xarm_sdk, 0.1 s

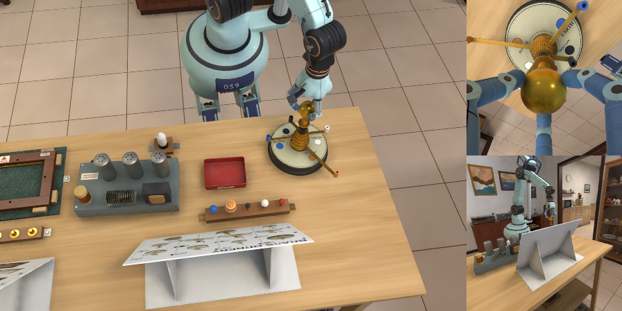R 388 118 223, 0 0 -100, -100 0 0, 44, tips 0 -31 146, 26 15 146, -26 15 146. Base. Camera 1021 -271 1128, -51 14 -85, 26 96 0
arm.set_servo_cartesian([388.1, 118.2, 223.0, -180.0, -0.2, -90.3])
arm.set_gripper_position(264)
arm.move_thumb(0.0, -30.6, 146.1)
arm.move_index(25.6, 14.6, 146.0)
arm.move_middle(-26.3, 14.8, 146.1)
base.move(0.0, 0.0, 0.0)

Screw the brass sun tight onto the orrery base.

arm.set_servo_cartesian([388.1, 118.2, 216.0, -180.0, -0.2, -90.3])
arm.set_gripper_position(176)
arm.move_thumb(0.0, -16.1, 140.9)
arm.move_index(6.8, 3.8, 137.7)
arm.move_middle(-6.5, 3.7, 137.2)
